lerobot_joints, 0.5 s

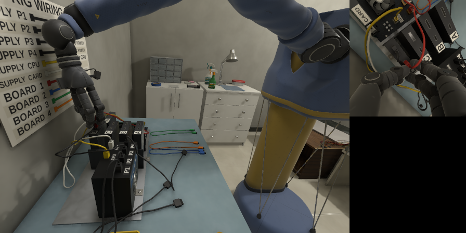R joints 145 65 108 49 62 62 99, 295 -1132 982, 8 23 -97, 61 76 23, 0, tips 0 -7 175, 15 13 178, -15 5 176. Torso joints 685. Base. Camera 787 -902 1231, -91 9 -41, 7 100 7
{"j1.pos": 144.9, "j2.pos": 65.5, "j3.pos": 107.7, "j4.pos": 48.7, "j5.pos": 62.0, "j6.pos": 61.8, "j7.pos": 99.5, "grip.pos": 0, "thumb_x.pos": 0.0, "thumb_y.pos": -6.6, "thumb_z.pos": 175.2, "index_x.pos": 15.2, "index_y.pos": 13.3, "index_z.pos": 178.3, "middle_x.pos": -15.2, "middle_y.pos": 4.7, "middle_z.pos": 176.3, "t1.pos": 684.6, "forward.pos": 0.0, "left.pos": 0.0, "turn_left.pos": 0.0}

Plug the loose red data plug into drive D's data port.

{"j1.pos": 144.3, "j2.pos": 65.8, "j3.pos": 107.9, "j4.pos": 48.8, "j5.pos": 61.7, "j6.pos": 61.1, "j7.pos": 99.1, "grip.pos": 0, "thumb_x.pos": 0.0, "thumb_y.pos": 18.6, "thumb_z.pos": 160.1, "index_x.pos": 15.2, "index_y.pos": -12.7, "index_z.pos": 166.8, "middle_x.pos": -15.2, "middle_y.pos": -13.4, "middle_z.pos": 167.2, "t1.pos": 684.2, "forward.pos": -0.1, "left.pos": -0.1, "turn_left.pos": 0.0}
